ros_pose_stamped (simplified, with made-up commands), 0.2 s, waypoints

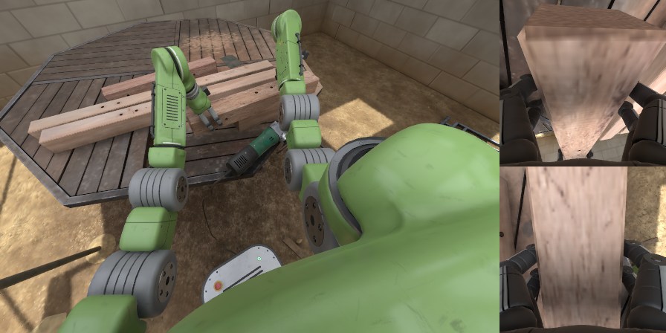R 623 -550 104, 1 -28 -96, -100 3 -2, 78, tips 18 -50 147, 18 45 147, -18 45 147, -18 -49 146. L 636 -171 110, 21 -32 -93, 98 4 21, 83, tips 19 48 147, 18 -51 147, -18 -50 147, -18 46 147. Camera 99 -41 569, 47 -27 -84, -50 -87 0
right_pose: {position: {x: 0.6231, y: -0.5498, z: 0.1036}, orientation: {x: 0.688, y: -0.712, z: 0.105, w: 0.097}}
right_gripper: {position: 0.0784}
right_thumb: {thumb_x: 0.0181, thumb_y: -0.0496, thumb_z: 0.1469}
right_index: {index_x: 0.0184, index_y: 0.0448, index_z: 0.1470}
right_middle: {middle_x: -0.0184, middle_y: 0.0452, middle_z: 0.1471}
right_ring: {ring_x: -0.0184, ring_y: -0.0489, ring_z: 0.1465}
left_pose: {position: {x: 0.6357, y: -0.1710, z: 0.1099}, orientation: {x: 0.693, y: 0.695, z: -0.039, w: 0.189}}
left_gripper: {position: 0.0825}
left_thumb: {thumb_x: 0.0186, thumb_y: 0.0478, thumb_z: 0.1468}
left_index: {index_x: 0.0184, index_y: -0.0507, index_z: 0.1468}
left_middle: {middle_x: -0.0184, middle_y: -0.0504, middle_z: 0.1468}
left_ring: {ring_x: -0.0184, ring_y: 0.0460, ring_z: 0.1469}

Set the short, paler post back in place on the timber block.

right_pose: {position: {x: 0.6210, y: -0.5477, z: 0.1040}, orientation: {x: 0.688, y: -0.711, z: 0.102, w: 0.101}}
right_gripper: {position: 0.0638}
right_thumb: {thumb_x: 0.0181, thumb_y: -0.0306, thumb_z: 0.1459}
right_index: {index_x: 0.0184, index_y: 0.0118, index_z: 0.1400}
right_middle: {middle_x: -0.0184, middle_y: 0.0123, middle_z: 0.1409}
right_ring: {ring_x: -0.0184, ring_y: -0.0128, ring_z: 0.1405}
left_pose: {position: {x: 0.6347, y: -0.1694, z: 0.1094}, orientation: {x: 0.691, y: 0.695, z: -0.032, w: 0.194}}
left_gripper: {position: 0.0678}
left_thumb: {thumb_x: 0.0185, thumb_y: 0.0301, thumb_z: 0.1463}
left_index: {index_x: 0.0184, index_y: -0.0108, index_z: 0.1407}
left_middle: {middle_x: -0.0184, middle_y: -0.0124, middle_z: 0.1408}
left_ring: {ring_x: -0.0184, ring_y: 0.0143, ring_z: 0.1420}
